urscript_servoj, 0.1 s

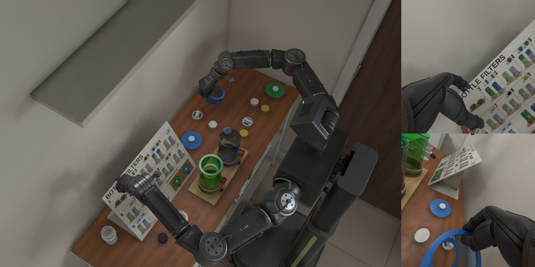R joints 89 46 -91 81 107 -55 -31, 602 -182 174, 1 0 -100, 51 86 0, 0, tips 12 32 103, 20 41 105, 4 42 103, -8 35 47, -18 35 43. L joints 119 71 -105 86 93 -66 10, 564 425 313, 0 -1 -100, -100 9 0, 64, tips 13 -2 105, 20 -77 105, 5 -80 105, -8 -34 55, -18 -33 49. Torso joints 707. Base. Camera 21 826 1704, 28 -45 -85, -85 -53 0
servoj([1.5494, 0.8091, -1.5858, 1.4099, 1.8689, -0.9579, -0.5433]) # right
rq_move(255) # right
set_thumb([0.012, 0.032, 0.103]) # right
set_index([0.020, 0.041, 0.105]) # right
set_middle([0.004, 0.042, 0.103]) # right
set_ring([-0.008, 0.035, 0.047]) # right
set_little([-0.018, 0.035, 0.043]) # right
servoj([2.0762, 1.2396, -1.8348, 1.4997, 1.6183, -1.1561, 0.1745]) # left
rq_move(53) # left
set_thumb([0.013, -0.002, 0.105]) # left
set_index([0.020, -0.077, 0.105]) # left
set_middle([0.005, -0.080, 0.105]) # left
set_ring([-0.008, -0.034, 0.055]) # left
set_little([-0.018, -0.033, 0.049]) # left
set_torso([0.707])
set_base([0.000, 0.000, 0.0000])

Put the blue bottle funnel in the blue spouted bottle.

servoj([1.6611, 0.8400, -1.6182, 1.6223, 1.8202, -0.9642, -0.3157]) # right
set_thumb([0.016, 0.047, 0.097]) # right
set_index([0.017, 0.033, 0.102]) # right
set_middle([0.004, 0.037, 0.101]) # right
set_ring([-0.009, 0.036, 0.047]) # right
servoj([2.0180, 1.2715, -1.8513, 1.3270, 1.6230, -1.0983, 0.0571]) # left
rq_move(40) # left
set_thumb([0.013, 0.001, 0.104]) # left
set_index([0.020, -0.079, 0.105]) # left
set_middle([0.005, -0.079, 0.105]) # left
set_ring([-0.008, -0.033, 0.056]) # left
set_little([-0.018, -0.032, 0.050]) # left
set_torso([0.704])
set_base([0.000, 0.000, 0.0001])
